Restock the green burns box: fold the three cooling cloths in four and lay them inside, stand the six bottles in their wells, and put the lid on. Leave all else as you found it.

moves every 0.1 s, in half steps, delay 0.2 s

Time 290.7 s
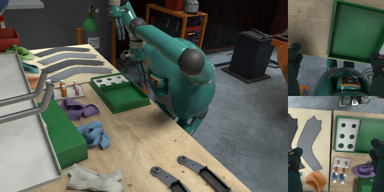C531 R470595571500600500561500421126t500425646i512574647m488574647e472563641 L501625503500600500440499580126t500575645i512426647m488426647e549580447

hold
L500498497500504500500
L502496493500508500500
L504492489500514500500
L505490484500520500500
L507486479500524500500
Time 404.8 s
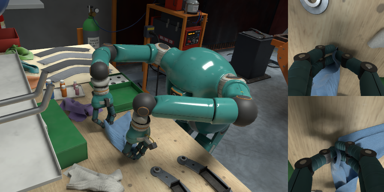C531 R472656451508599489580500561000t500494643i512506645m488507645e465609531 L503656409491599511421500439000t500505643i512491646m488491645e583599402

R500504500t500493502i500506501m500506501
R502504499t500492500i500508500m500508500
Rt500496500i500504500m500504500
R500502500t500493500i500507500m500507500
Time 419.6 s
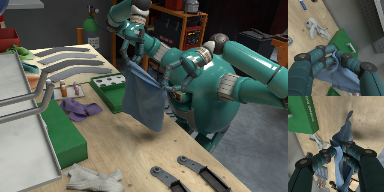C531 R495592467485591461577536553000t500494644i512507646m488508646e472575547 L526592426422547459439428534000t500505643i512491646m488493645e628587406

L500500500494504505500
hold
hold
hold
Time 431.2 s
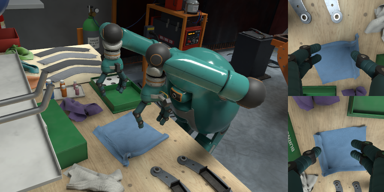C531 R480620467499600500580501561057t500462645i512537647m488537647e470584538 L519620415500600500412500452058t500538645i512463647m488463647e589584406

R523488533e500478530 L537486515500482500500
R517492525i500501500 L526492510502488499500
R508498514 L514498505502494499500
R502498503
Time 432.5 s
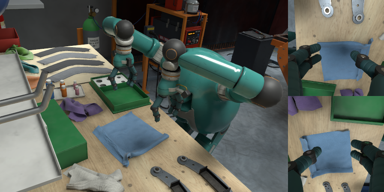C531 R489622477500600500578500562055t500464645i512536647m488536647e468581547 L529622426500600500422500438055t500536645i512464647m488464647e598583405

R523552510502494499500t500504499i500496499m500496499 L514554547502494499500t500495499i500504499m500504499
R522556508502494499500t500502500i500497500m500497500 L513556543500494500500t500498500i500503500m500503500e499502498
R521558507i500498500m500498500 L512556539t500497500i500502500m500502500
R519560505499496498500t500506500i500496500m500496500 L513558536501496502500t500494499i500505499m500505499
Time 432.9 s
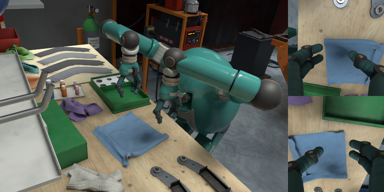C531 R495633479500600500575500566049t500467645i512533646m488533646e466585548 L532633437501600500425500434048t500533645i512467646m488467646e598585404

R516562505499496498500t500500501i500500501m500500501 L512560531t500500501i500501500m500501500
R512560503t500503500i500497500m500497500 L508558524500498500500t500497500i500503500m500503500
R508558501t500500501 L509554518t500499501m500502501
R507546499t500504499m500497499 L507544512t500498500i500501501m500501501
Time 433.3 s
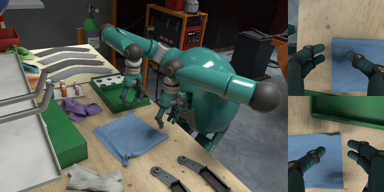C531 R499646480500600500573500568041t500472645i512529646m488530646e464590547 L535646445500600500427500432039t500528645i512471646m488471646e597587403

R506534501t500500501m500498500 L503532508t500493499i500504500m500505500
R503518500t500499500m500499500 L501516504t500498500i500501500m500501500
Rt500499500 L501504502t500501500i500501500m500501500
hold
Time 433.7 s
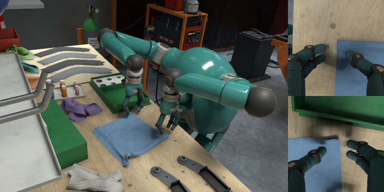C531 R500657480500600500573500568038t500473645i512528646m488527646e463595545 L536656448500600500427500432034t500524645i512473646m488474647e594591402

hold
R500502500
R499506498
R497510500
R498510501
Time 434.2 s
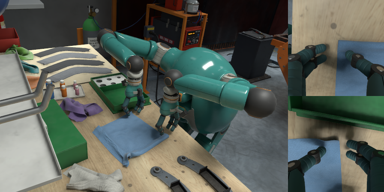C531 R500657480500600500573500568038t500472645i512528646m488527646e462595545 L536656449500600500427500432036t500527645i512474646m488474647e594591402

hold
hold
hold
hold
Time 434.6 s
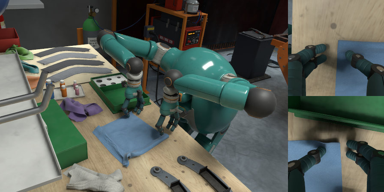C531 R500659480500600500573500568038t500472645i512528646m488527646e462596545 L536656449500600500427500432036t500527645i512474646m488474647e594591402

R500502500
R500504500
R500506500
hold
R502504499
hold
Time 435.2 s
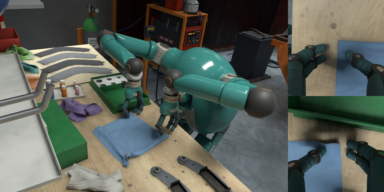C531 R500660480500600500573500568038t500472645i512528646m488527646e462596545 L536656449500600500427500432036t500527645i512474646m488474647e594591402

R500504500
Rt500499501i500500501
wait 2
Rt500501500i500499500m500499500
Rt500506498i500496499m500496499
Rt500510497i500492498m500493498
Rt500511497i500491498m500492498
Rt500508498m500493499
Rt500506499i500494499m500495500
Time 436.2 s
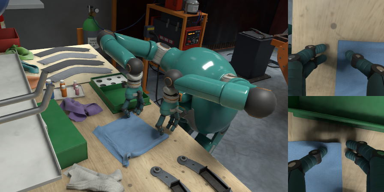C531 R500660480500600500573500568031t500477644i512525646m488524645e462597545 L536656449500600500427500432036t500527645i512474646m488474647e594591402

Rt500505500i500495500m500495500
R500502500t500504500
Rt500501500
R500504500t500500501i500499501m500499501
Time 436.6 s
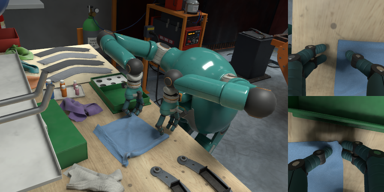C531 R500660480500600500573500568015t500485642i512517644m488517645e462597545 L536656449500600500427500432036t500527645i512474646m488474647e594591402

Rt500498501i500500501
Rt500497502i500501501m500501501
Ri500502501
Rt500496501m500502501
Rt500497501
R499504498t500502500i500499500m500498500
Rt500506498i500496499m500495499
R500504500t500507498i500494499m500494499
Rt500506498
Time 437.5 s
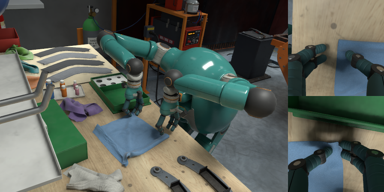C531 R500660480500600500573500568013t500485644i512516645m488516645e462597545 L536656449500600500427500432036t500527645i512474646m488474647e594591402

Rt500504499i500496499m500495499
Rt500504499i500497499m500496499
Ri500497499m500496499
R500504500
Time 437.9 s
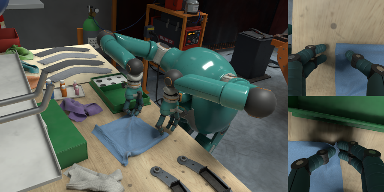C531 R500660480500600500573500568002t500491642i512510644m488511644e462597545 L536656449500600500427500432036t500527645i512474646m488474647e594591402

Rt500503500i500497500
Rm500498500
Rt500503499i500497500
Rt500504499i500496499m500498500
Ri500495499m500497500
hold
Rt500505498
R500504500i500495499
Rm500497499
hold
Ri500495498
hold
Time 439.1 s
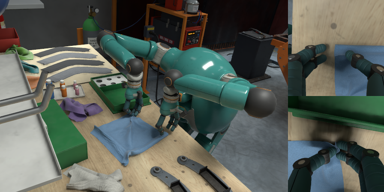C531 R500660480500600500573500568000t500493643i512509645m488507644e462597545 L536656449500600500427500432036t500527645i512474646m488474647e594591402

hold
L498504504
L496506505
L496508505
L496508505
L495508506
L495508506
